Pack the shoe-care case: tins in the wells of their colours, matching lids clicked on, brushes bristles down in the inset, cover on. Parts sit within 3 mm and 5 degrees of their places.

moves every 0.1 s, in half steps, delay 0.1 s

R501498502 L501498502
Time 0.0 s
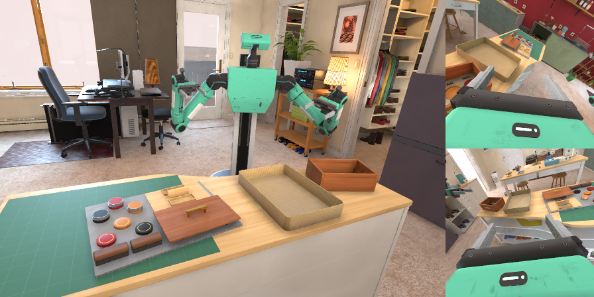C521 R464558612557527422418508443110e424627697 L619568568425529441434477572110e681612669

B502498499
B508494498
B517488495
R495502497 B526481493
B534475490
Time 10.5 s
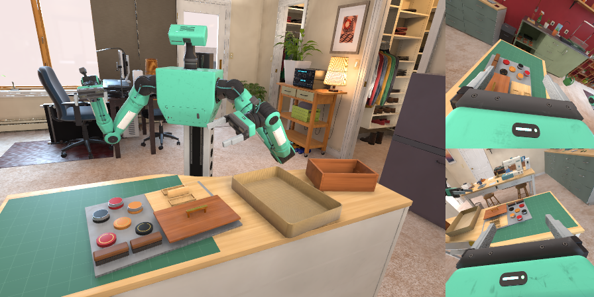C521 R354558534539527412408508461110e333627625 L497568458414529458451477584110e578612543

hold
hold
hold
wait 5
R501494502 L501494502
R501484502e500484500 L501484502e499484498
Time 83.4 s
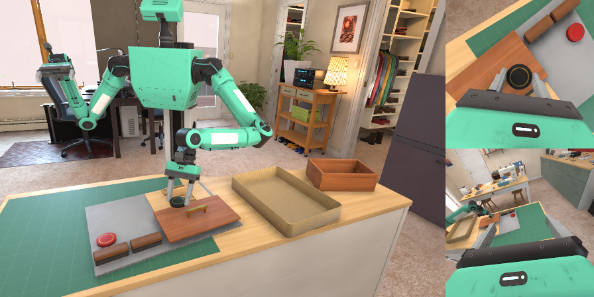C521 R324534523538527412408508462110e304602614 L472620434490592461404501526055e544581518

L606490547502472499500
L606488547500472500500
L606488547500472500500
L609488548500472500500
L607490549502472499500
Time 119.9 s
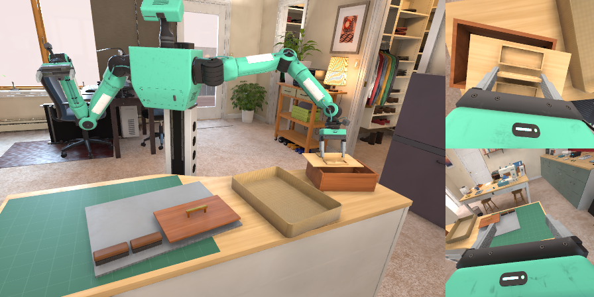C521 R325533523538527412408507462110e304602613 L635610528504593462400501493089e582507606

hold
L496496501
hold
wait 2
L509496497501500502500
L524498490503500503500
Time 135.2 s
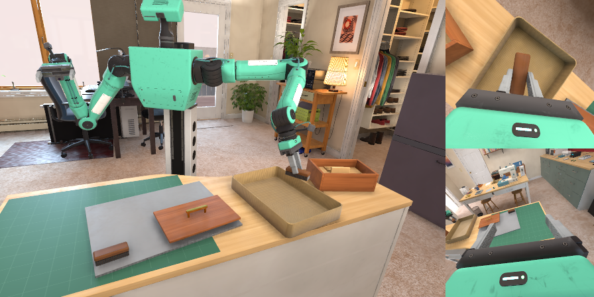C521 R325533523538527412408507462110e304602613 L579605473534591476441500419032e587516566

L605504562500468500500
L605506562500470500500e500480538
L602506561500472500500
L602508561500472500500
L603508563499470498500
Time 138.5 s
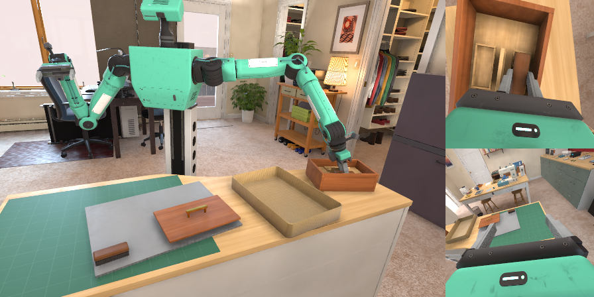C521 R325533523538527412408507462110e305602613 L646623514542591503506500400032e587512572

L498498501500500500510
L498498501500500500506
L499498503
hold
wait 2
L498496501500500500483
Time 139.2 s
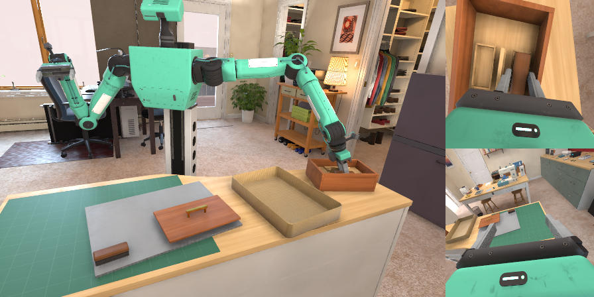C521 R325533523538527412408507462110e305602613 L646624514542591503506501400038e587513572

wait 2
L499498503
L499496503
L501494502
hold
L503496501
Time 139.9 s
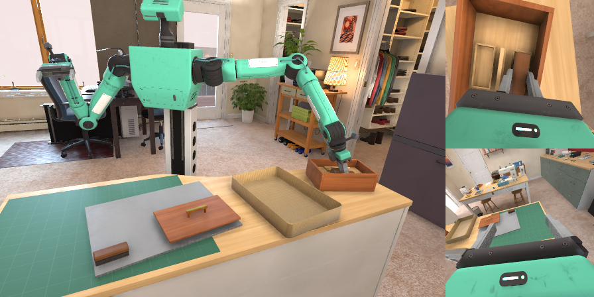C521 R325533523538527412408507462110e305602613 L646623514542591503506501400032e587512572

hold
L501500502
hold
hold
hold
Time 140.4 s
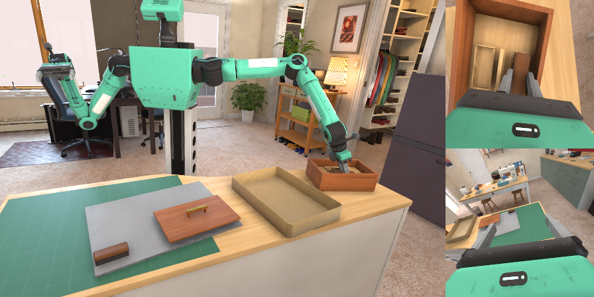C521 R325533523538527412408507462110e305602613 L647624514542591503506501400032e587513572

L499498503498500501510
L499498503498500501506
hold
hold
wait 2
L499478503
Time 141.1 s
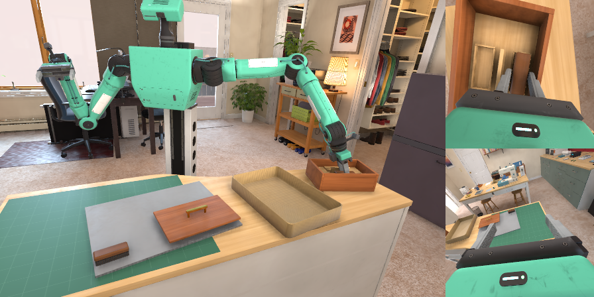C521 R325533523538527412408507462110e305602613 L647624514541591503506500400038e587513572

L498456501
L488426496499504498500e498474539
L475412487499510498511e496470550
L447424473500520500500e496476544
L423452458500532500500
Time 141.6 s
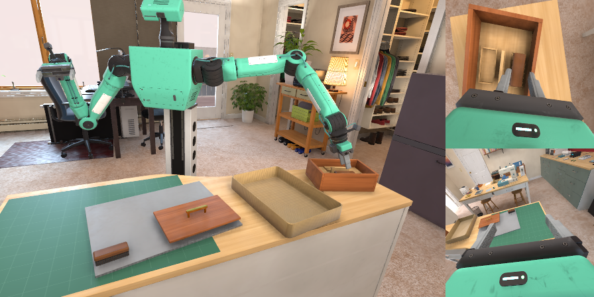C521 R325533523538527412408507462110e305602613 L644611513542591501503500400039e587508580

L408482444500538500500
L406500445500538500500
L403510444500540500500
L403510448500540500500
L402508446501540502500
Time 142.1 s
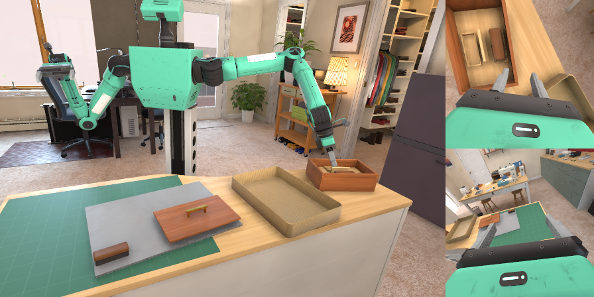C521 R325533523538527412408507462110e304602613 L622606499540591488472501404049e586505581

L402506446501540502500
L401508444500540500500
L402508446500538500500
L402508446500538500500
L403508448500538500500
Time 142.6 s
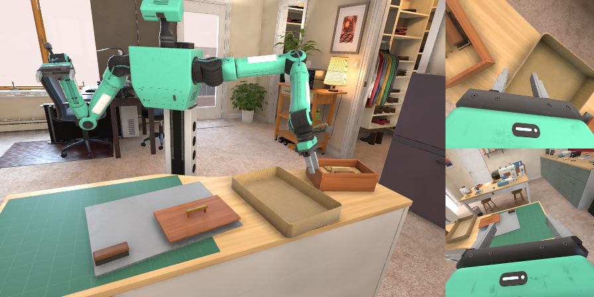C521 R325533523538527412408507462110e304602613 L597609484534591476440501420049e587509575

L403508448500540500500
L400508447501540502500
L403508448500538500500
L403508448498538501500
L403508448498540501500
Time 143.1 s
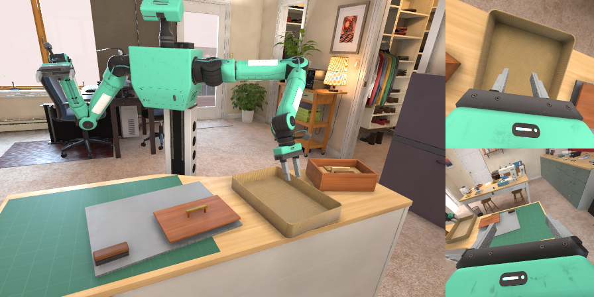C521 R325533523538527412408507462110e304602613 L572612469523591467416502446049e587517564

L403506448500540500500
L401506449500540500500
L401508449501538502500
L403508448500538500500
L401508449500540500500
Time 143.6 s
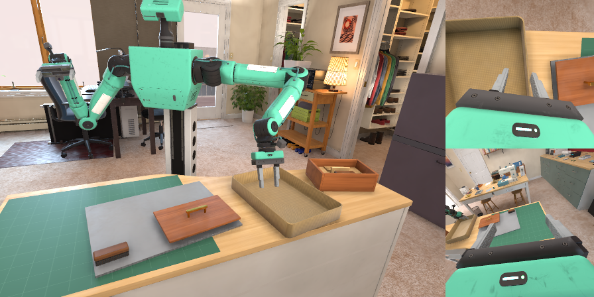C521 R325533523538527412408508462110e305602613 L547615455510592461402501479049e584527550

L401506451498540501500e472536435
L401508451498538501500
L401506449498540501500
L399508449500538500500
L399506449500536500500
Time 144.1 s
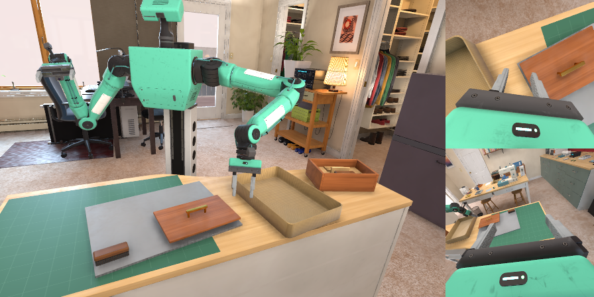C521 R324533523538527412408508462110e304602613 L521618441495592460401501514049e577537533

L396506448500536500500
L399508449500534500500
L399506449500530500500
L399506449500528500500e430524428
L398504447498526501500
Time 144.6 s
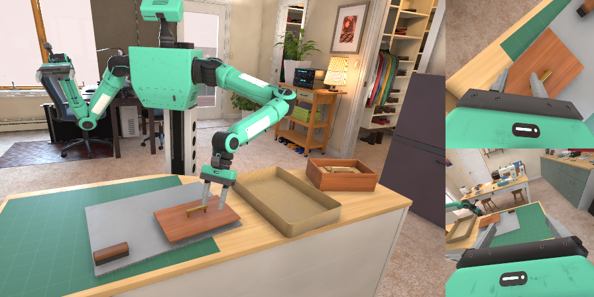C521 R324533523538527412408507462110e304602613 L495620427484592465410501544049e562547515

L398504447498524501500
L399504449500524500500
L399504449500524500500
L401506449500524500500
L398506447498524501500
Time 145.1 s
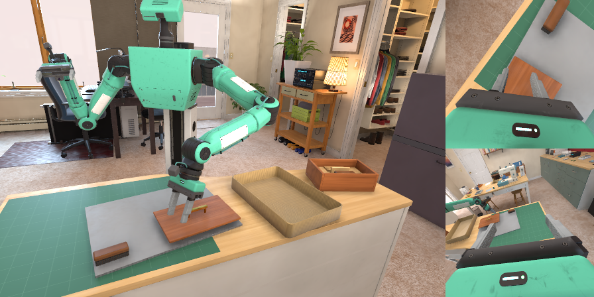C521 R324534523538527412408508462110e304602613 L469623413476592470422500563049e542552498

L401504449498524501500
L401504451498524501500
L401504449500524500500
L406504453500522500500
L418504458498520501500
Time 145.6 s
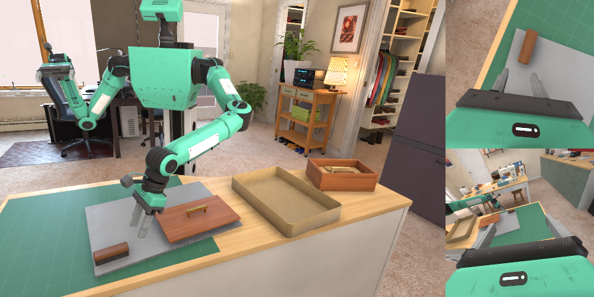C521 R324534523538527412408508462110e304602613 L443625398469592476438500579049e512556486

L442502471498514501500
L465500482498508501500
L487498492
L499498498500502500500
hold
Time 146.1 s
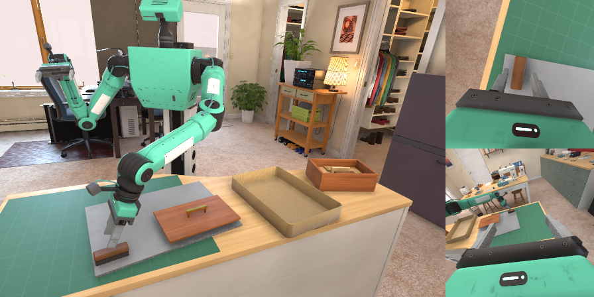C521 R324534523538527412408508462110e304602613 L429626391466592480448500585049e490555482

L503498503
hold
hold
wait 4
L505498503
L507498502
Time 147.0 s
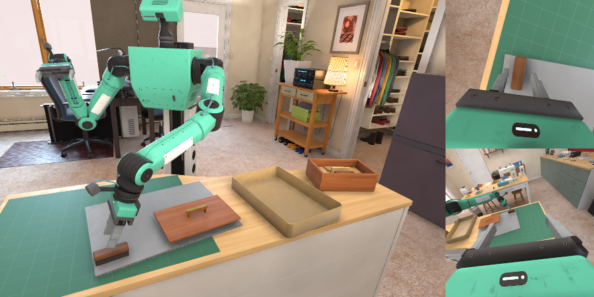C521 R324534523538527412408508462110e304602613 L429626391466592480448499586049e490555482

hold
hold
hold
L501512504498500501500
L501526504
L501538504
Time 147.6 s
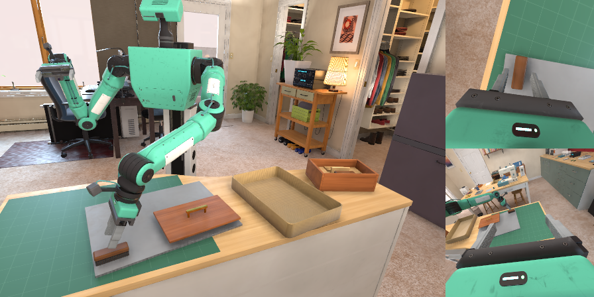C521 R324534523538527412408508462110e304602613 L429627391466592480448500586049e490556483

L501536502
L501530502
L501520502
L503508503
hold
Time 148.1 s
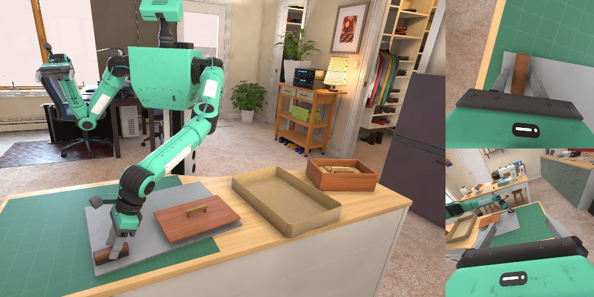C521 R324534523538527412408508462110e304602613 L429636391466592480448500586049e485559484

hold
L501498504498500501472
hold
hold
hold
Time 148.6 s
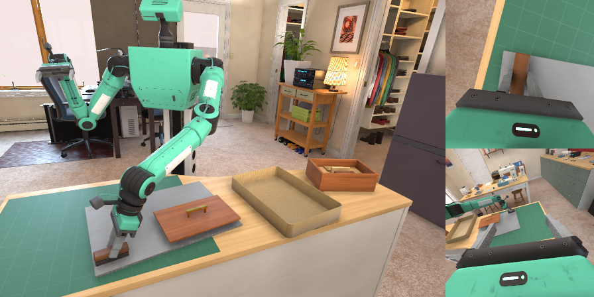C521 R324534523538527412408508462110e304602613 L429636391466592479448500586032e486560484

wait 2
L505478503500498500500
L513460506500496500500
L537448522500486500500
L562448541501476502500
L585458554501468502500
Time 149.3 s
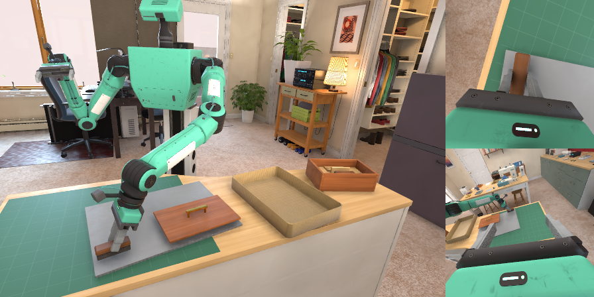C521 R324534523538527412408508462110e304602613 L432630392468592477444501583032e495557483

L596470561501462502500
L601480563503460501500
L604482565503460501500
L604482565502460499500
L604482565500458500500
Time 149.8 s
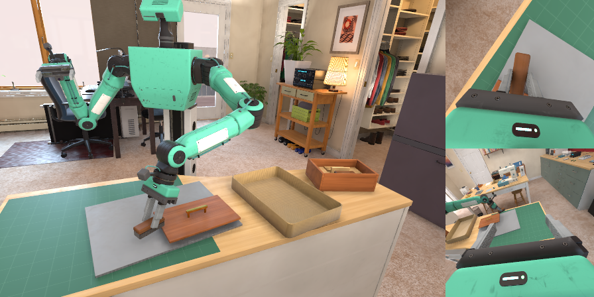C521 R324534523538527412408508462110e304602613 L455622407476591468421500561032e531553492

L601480563500458500500
L604482565500458500500
L601482563502460499500
L603480563502460499500e572472558
L601480563500460500500e566472560
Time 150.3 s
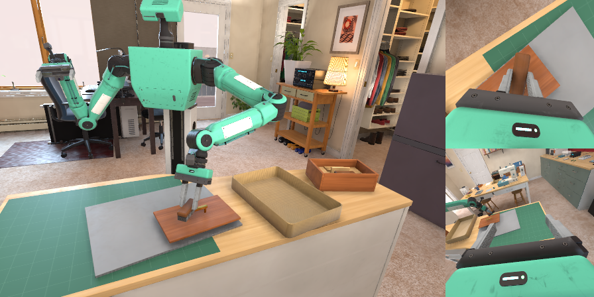C521 R324534523538527412408508462110e304602613 L482617424490591461404501528032e554548507

L602480565500458500500e563472563
L600482566500460500500e557472563
L602480565500460500500
L601482563500460500500
L602482565502458499500
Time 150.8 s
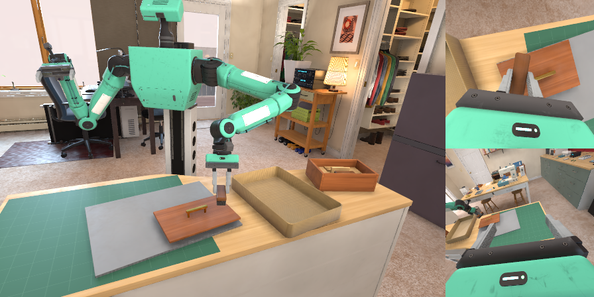C521 R324533523538527412408508462110e304602613 L508612440504591459400501492032e571540524

L599480564502460499500
L600480566500460500500
L602480567500460500500
L600480568500460500500
L600480566500458500500
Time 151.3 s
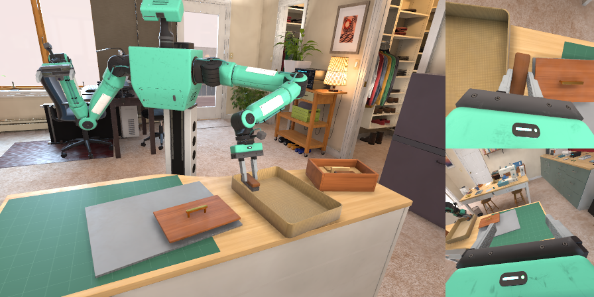C521 R325533523538527412408508462110e304602613 L534608457518591463410501457032e582530544

L598480567500458500500
L600482568502460499500
L600482568502460499500
L599484568500462500500e507462571
L599490568500464500500e505464572
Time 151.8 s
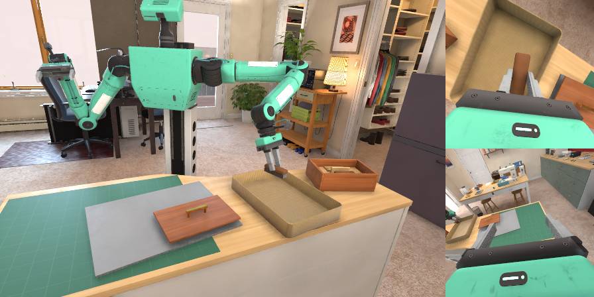C521 R325533523538527412408508462110e304602613 L560603475530591472431501427032e587518563

L599496568500468500500
L600500568500470500500
L599506568500472500500
L597508569500474500500
L599510568501476497500
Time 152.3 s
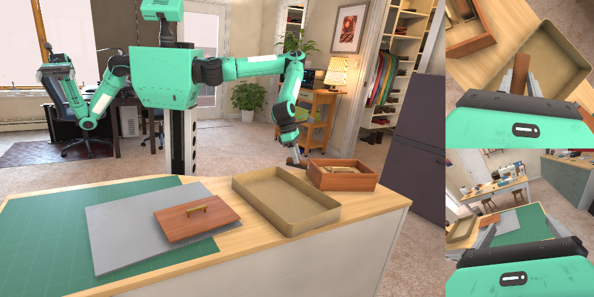C521 R325533523538527412408508462110e305602613 L585602493537591482455500411032e587508581

L599512568501476497500e493480542
L596512567500476500500e494488538
L596510567500474500500
L599510568500474500500
L597512569500476500500
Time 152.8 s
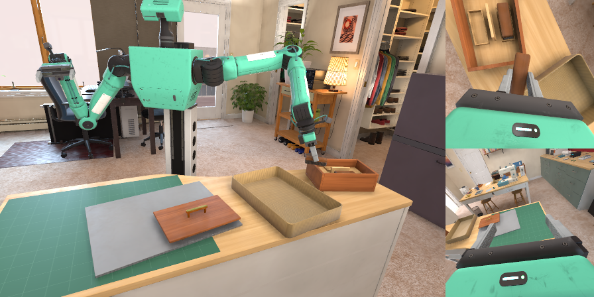C521 R325533523538527412408507462110e304602613 L611606510540591491476501403032e585503591

L597512569500476500500
L596510567499476498500e498502513
L591510565499476498500e499506511
L583508559500480500500e501508504
L563506544500484500500e502508499
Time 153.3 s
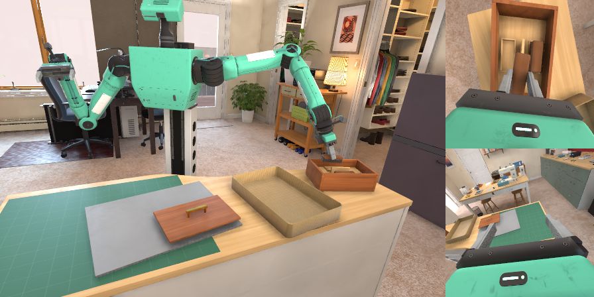C521 R325533523538527412408508462110e304602613 L636609528541591499498500400032e584502595

L541502529499490498500
L518500515499494498500
L504496507
L499496503
hold
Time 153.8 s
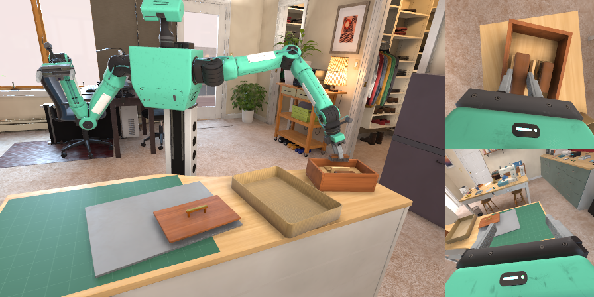C521 R325533523538527412408507462110e304602613 L646610535541591503507500400032e584503595

hold
hold
hold
L496496501
L494496502
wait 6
L499516504502500499500
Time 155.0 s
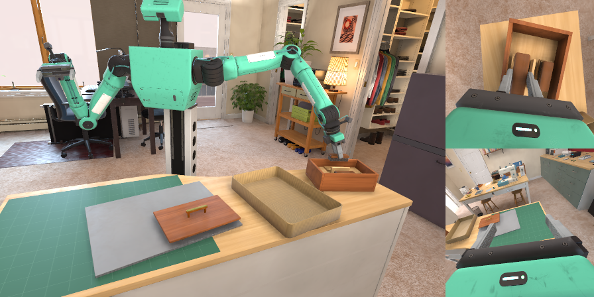C521 R325533523538527412408507462110e304602613 L645610535541591503507500400032e584503595

L502536506
L501548504503500501500
L498548501
L498536501
L497524503
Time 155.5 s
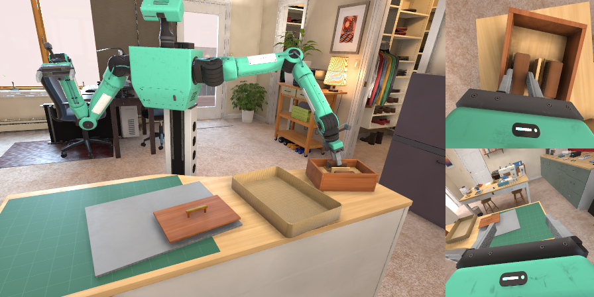C521 R325533523538527412408507462110e304602613 L646621535541591504507502400032e586506589

L497512503
L499506503
hold
L498500501
hold
L498500501500500500500
